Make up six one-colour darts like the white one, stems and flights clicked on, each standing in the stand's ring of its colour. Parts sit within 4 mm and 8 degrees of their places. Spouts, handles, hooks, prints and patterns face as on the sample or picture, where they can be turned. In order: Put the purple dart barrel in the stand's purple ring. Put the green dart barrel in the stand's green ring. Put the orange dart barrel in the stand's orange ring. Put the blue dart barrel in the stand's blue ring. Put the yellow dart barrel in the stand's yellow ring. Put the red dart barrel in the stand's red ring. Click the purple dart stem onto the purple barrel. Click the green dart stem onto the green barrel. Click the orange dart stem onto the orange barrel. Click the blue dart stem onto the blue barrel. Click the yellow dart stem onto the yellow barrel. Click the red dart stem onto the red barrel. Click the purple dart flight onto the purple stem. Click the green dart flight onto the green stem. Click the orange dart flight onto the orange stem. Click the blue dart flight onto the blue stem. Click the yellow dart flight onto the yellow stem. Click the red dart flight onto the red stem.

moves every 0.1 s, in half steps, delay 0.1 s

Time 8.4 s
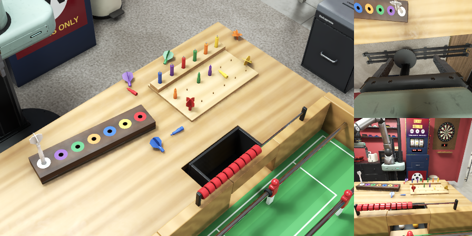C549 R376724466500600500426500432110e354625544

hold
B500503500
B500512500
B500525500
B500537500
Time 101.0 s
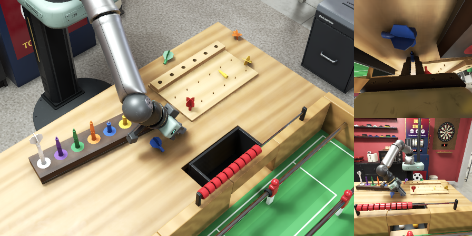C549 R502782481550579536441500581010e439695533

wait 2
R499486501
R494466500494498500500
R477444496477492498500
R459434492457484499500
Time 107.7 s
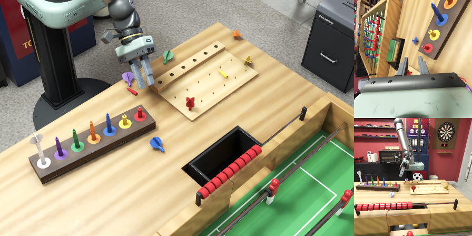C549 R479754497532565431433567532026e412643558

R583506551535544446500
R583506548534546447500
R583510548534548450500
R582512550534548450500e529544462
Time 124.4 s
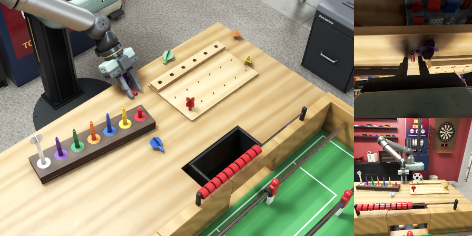C549 R467782516546579459567500574026e366685533

hold
hold
hold
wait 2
R500484500
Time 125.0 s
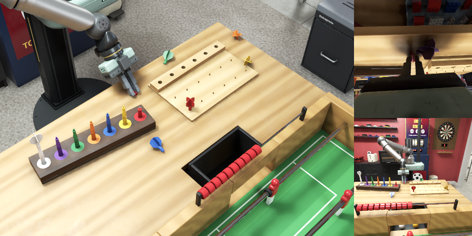C549 R466782515545579458567500574010e366685533

R501464499497496503500
R504446487482480514500e524428524
R504440477467464527500e543406533
R504444471459454536500e559400539
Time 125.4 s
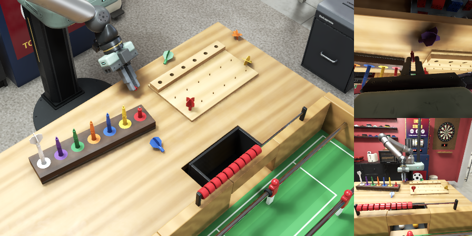C549 R467775514545578457562507578010e368676536

R506454470457448542500e566412540
R507464468457448545500e567426539
R507470468457448545500e567440536
R507474468457448548500e564450533
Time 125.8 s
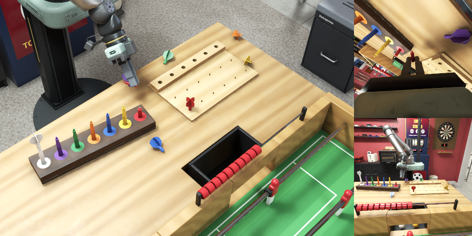C549 R468764507539575447516552584010e381657545

R504478469459450549500e562458529
R506480470460450550500e561466528
R506484470460452553500
R504486469462452554500
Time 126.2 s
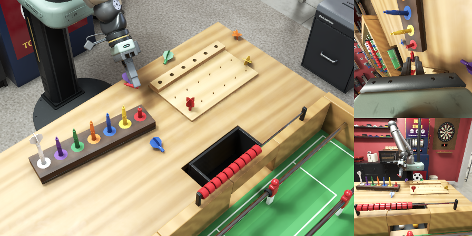C549 R469760501535571439469570564010e395647552

R506488470463454556500
R504490471465454557500
R504492471463454559500
R503496473465456560500e546502506
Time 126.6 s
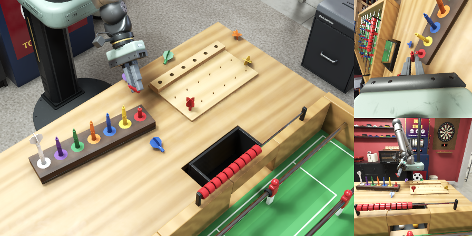C549 R471757493529565430420557519010e408644556

R506498473466460561500e545506503
R504502474469464558500
R503508479473466554500
R502516486481476539500
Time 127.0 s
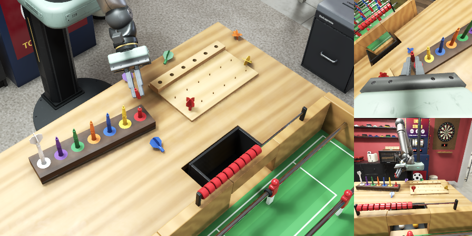C549 R472757488524558422403516482010e418645558

R502522491487488523500
R500516497493494510500
hold
hold
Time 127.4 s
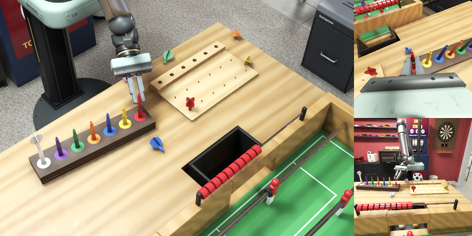C549 R472760486523555419404499472010e423648556

hold
R501506501
R500512503
R500512503
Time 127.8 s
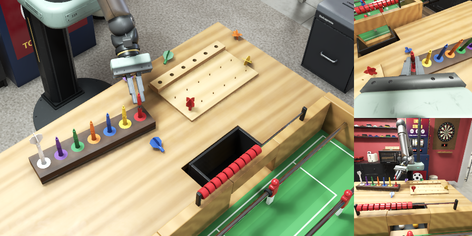C549 R472761486523555420404499472010e423648555

R499510501
R500508500
R501506496
R501506496
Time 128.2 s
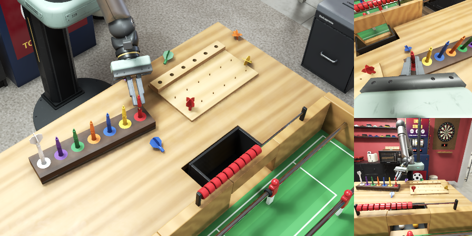C549 R472763487523555420404499472010e424650554

R501506499
R500506500
R500506500
R500508500
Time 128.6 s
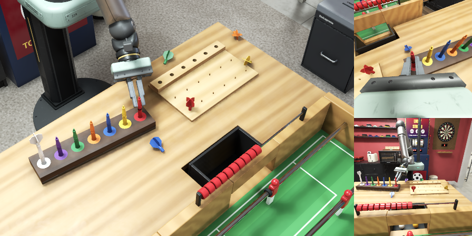C549 R472764486523555420404499472010e424651553

R500508500
hold
hold
R500508500
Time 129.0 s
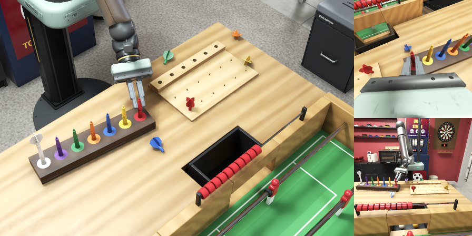C549 R472765486523555419404499472010e425652552

R500516500
R499524501
R499530501
R500530500
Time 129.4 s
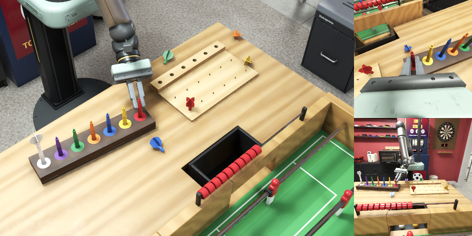C549 R472766486523552418404499472011e425653551

R500530500509500502500
hold
hold
R499518501
R499510501
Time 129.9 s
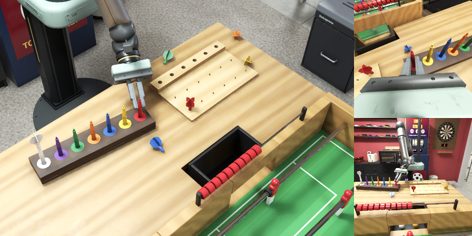C549 R472766486523552418404499472010e425653551

R499504501
R499502501504500501513
hold
R500500500501500501500
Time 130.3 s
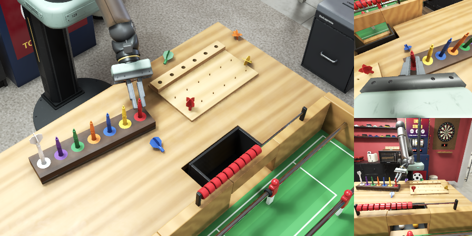C549 R472766486523554419404499472024e425652552

hold
R500498500
R498486509
R495472517501502499500
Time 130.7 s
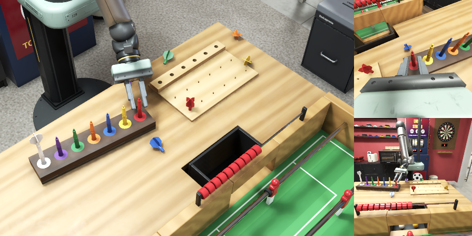C549 R472766486523555420404499472023e425652552

R494468527509512484500
R490472534518524471523e467468524
R489482539525536458500
R491490540530544449500
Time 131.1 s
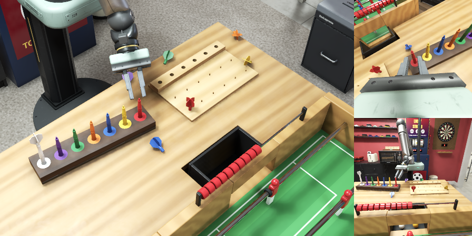C549 R470760492522558422402511481035e421645558

R491496540531548447500
R489496539533550449500
R491500537531552450500
R492502536530554452500
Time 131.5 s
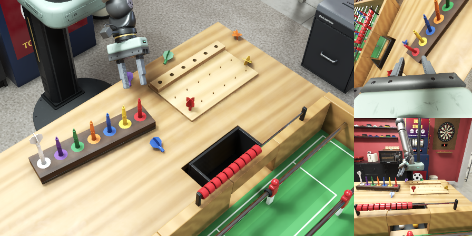C549 R468758501519568429415548523046e414641561

R492504536530556455500
R490502534530556455500e476492508
R490504534529558456500e476492505
R490506534529560459500e482494505
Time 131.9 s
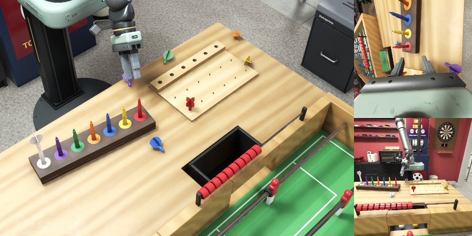C549 R466758508517577438454562564046e409638564

R493506534528562463500e486496506
R492508533528564466500
R492510533528566466500
R492510533527566467500
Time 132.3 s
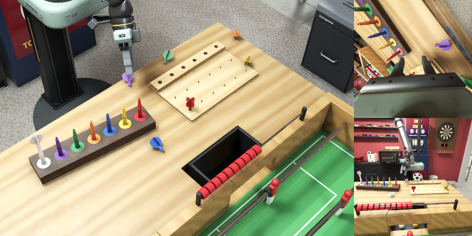C549 R464760516514585449509551586046e406637565

R492510533525566469500
R492514533525568472500
R490518532526570475500e492504490
R490520532523570478500e494508486
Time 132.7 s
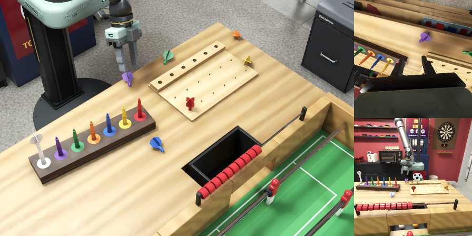C549 R462762523511591460561525575046e405636566

R493522529522566482500
R496526526519560485500
R497532516514542488500
R496532510508524494500
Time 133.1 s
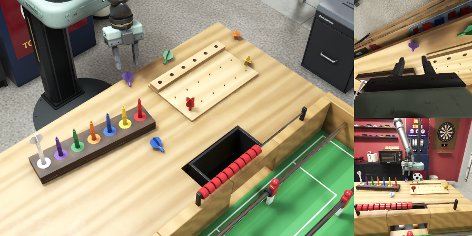C549 R460767530508595471593504537046e405638563

R497520503504510498500
hold
R500500500500500500500
hold
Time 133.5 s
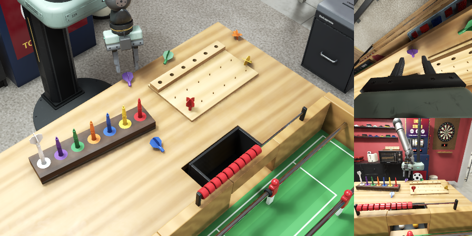C549 R460772531507596474596500527046e406641560

R500502500
R500518500
R500534500
R500540500
R500538500
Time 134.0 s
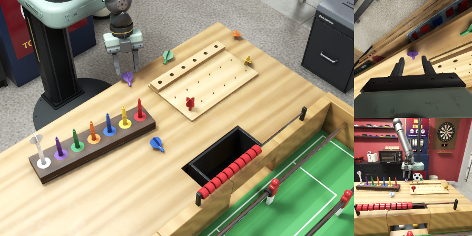C549 R460775531507596474596500527046e408643557

R500530500
R500522500
R500514500
R500508500
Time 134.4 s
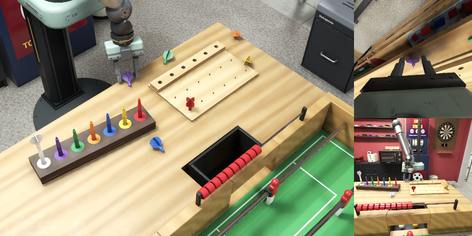C549 R460782531507596474596500527046e411647552

hold
hold
R500500500500500500460
R500500500500500500460
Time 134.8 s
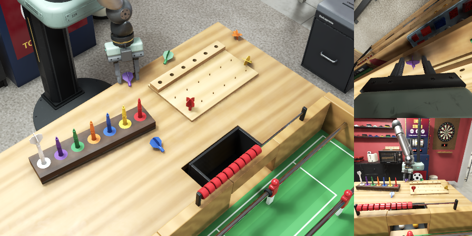C549 R460783531507596474596500527046e411648552

R500500500500500500465
hold
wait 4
R499484499
R495464493499496504500e486476525
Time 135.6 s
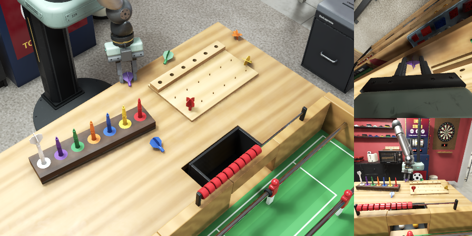C549 R460783531507596474596500527033e411648552

R485440475495488514500e478468534
R475426453494478527500e475468537
R463420434494466543500e479478524
R453422420496458555500e489492509
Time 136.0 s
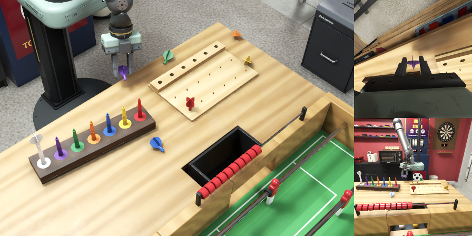C549 R456769523496595470591515538033e407642559

R447430412498454562500e500504494
R446440408502452564500
R445448405508452563500
R445454405512454565500
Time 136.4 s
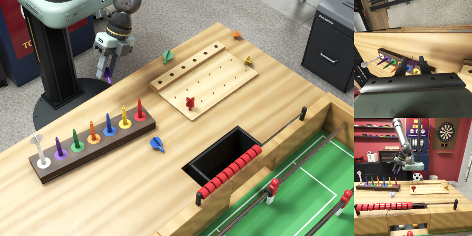C549 R446755507469588464563547562033e406642558

R445460402516454563500
R447464398523452561500
R446470395530452556500
R445474394534452552500e496542459
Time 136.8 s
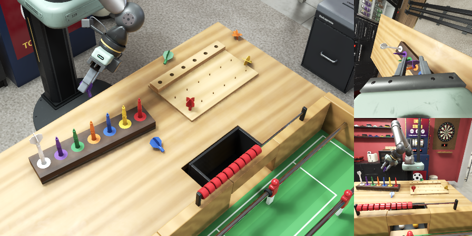C549 R433745482442571459505553585033e409649551

R445482391541450545500e484542458
R446492392546448536500
R454502405543454530500
R465510423537460525500
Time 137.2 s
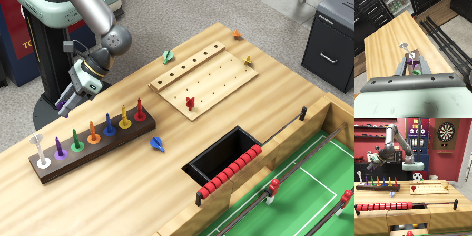C549 R421742459436565458460519590033e406657542

R480520450525472517500
R489526477512486508500
R497518492504494504500
hold
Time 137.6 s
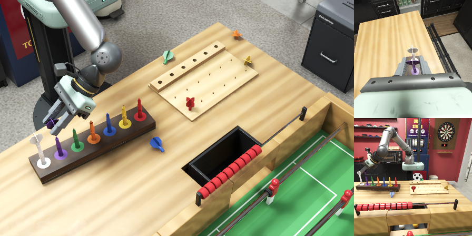C549 R417746450436564458445500583033e405665537

hold
R503506503
R506512505
R504512504
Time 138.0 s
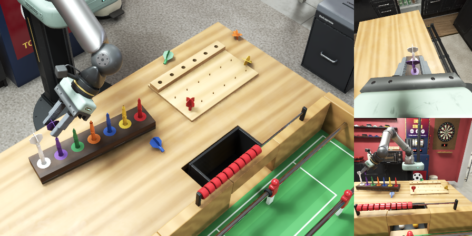C549 R417747450436564457444500583033e405665537

R501510501
R499508499
R497506497
R496504499
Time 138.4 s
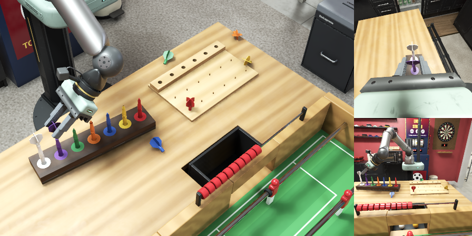C549 R418749450436564457444500583033e406666536

R496506499
R499506499
R500506500
R501508501
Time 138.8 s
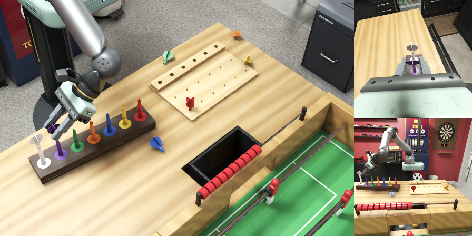C549 R417750450436564457444500583033e406667536

R501510501
hold
R500508500501500499500
hold
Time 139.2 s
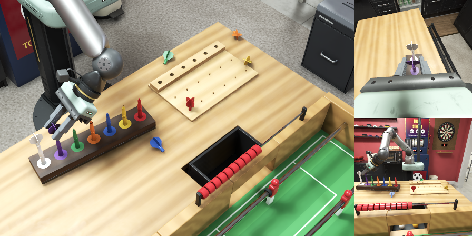C549 R417750450436564457444500583033e406667535

hold
R500514500
R500522500
R499528501
R499528501
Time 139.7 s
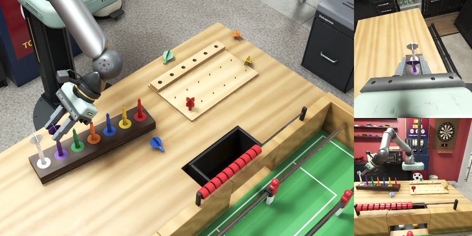C549 R417752450436564457444500583033e406668535

hold
R500528500
hold
hold
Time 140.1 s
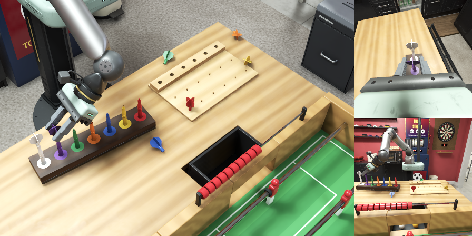C549 R417752450435563456445501583033e407668535

R499516501
R499508501
R499504499
R500502500501500499510
R500500500501500499507
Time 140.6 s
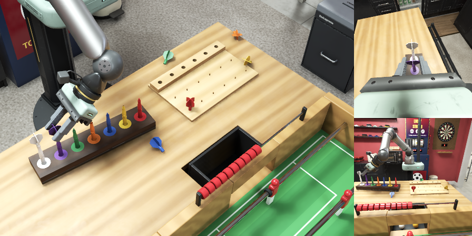C549 R417752450436564457444500583033e406668535

hold
hold
R500498500
R504486504
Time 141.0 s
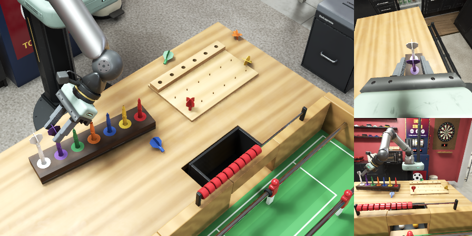C549 R417752450436564457444500583040e406668535

R510472509
R518462513499500499500
R524462519497504494507
R538470545490516481500e493468523
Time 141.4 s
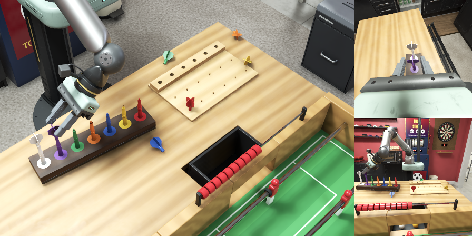C549 R420747452437565457444501583040e406664537

R555482571481528464500
R567492590478538453500
R575498599477544447500
R575504602480550444500
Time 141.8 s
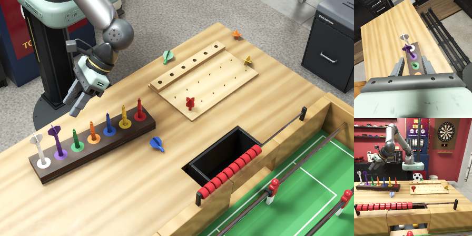C549 R431742466446574460464522590047e405655544

R572506602482552446500
R573510601483556447500
R573512601486558450500e501468538
R573514601489560452500e503472535
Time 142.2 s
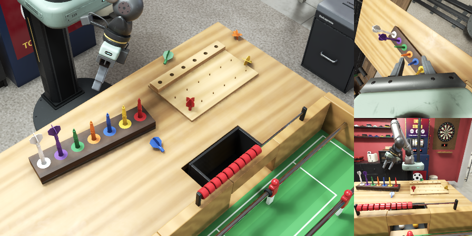C549 R446743488464587465514541590047e405645554

R570514601490562454500
R572516602493564456500
R572520602495566461500
R570524601495568466500
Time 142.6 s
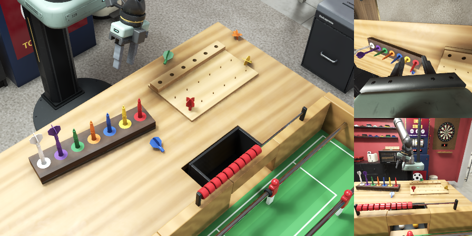C549 R462746511482594471565534568047e407639562

R568526601494570471500
R566532600493572475500
R563536597493572478500
R563544594493570481500
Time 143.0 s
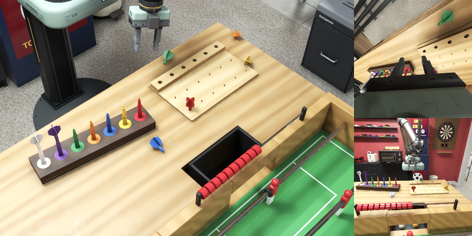C549 R475751531489596474594519530047e418637569

R557552589493566483500e573522506
R546556571495556485500
R531556549495544488500
R518548527498528493500
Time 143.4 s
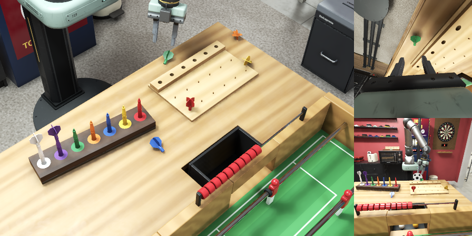C549 R489763552490596474597504475047e433641572

R509538511500512497500
R501520501499504499500
hold
R500500500
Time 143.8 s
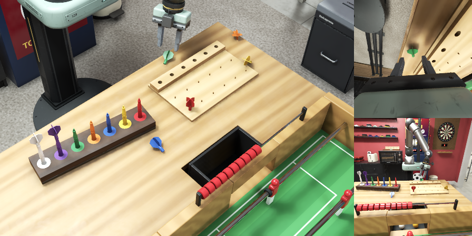C549 R491771556489596474593500462047e441645571

R500500500
R500504500
R500518500
R499534499
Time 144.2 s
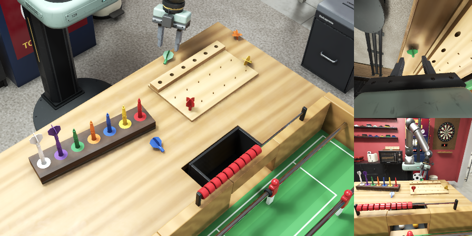C549 R491772556489596474593500462047e441645571

R499540499
R499538499
R500530500
R499522501
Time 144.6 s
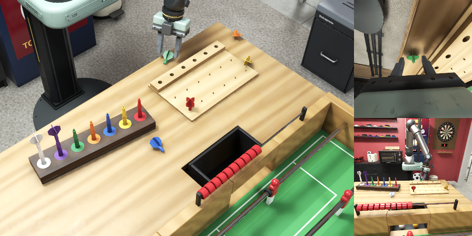C549 R491779556489596474593500462047e445649569

R500514500
R500508500
hold
R500500500
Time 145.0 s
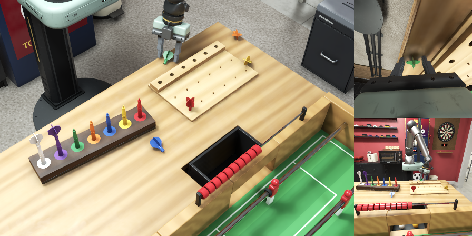C549 R491783556489596474593500462047e448651568

R500500500500498500460
R500500500500498500460
R500500500500500500460
R500500500500500500490
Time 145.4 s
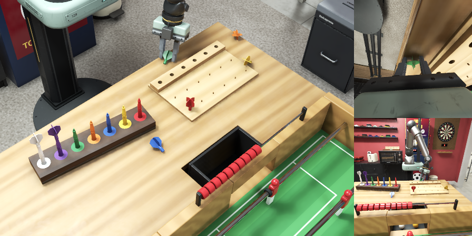C549 R491783556490596474593500463033e448651568

R500500500500500500490
R500500500500500500490
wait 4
R499484499
R495464493500496503500
R483446477501486511500
